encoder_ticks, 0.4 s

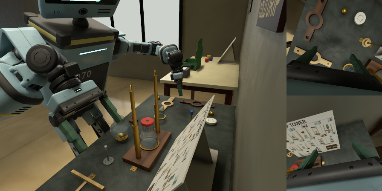R joints 61 61 -21 131 -128 91 45, 501 -335 302, 65 1 -76, 1 -100 0, 110. L joints 89 64 -73 113 -112 83 64, 483 337 151, 18 4 -98, 27 -96 1, 105. Torso joints 424. Base. Camera 760 -548 519, -49 78 -39, 86 50 -7
2742,2744,1805,3542,593,3086,2560,110,3064,2774,1214,3335,778,2994,2780,105,424,0,0,2048

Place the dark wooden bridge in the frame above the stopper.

2739,2744,1804,3541,591,3084,2559,110,3039,2765,1203,3102,835,2929,2623,105,425,0,0,2048
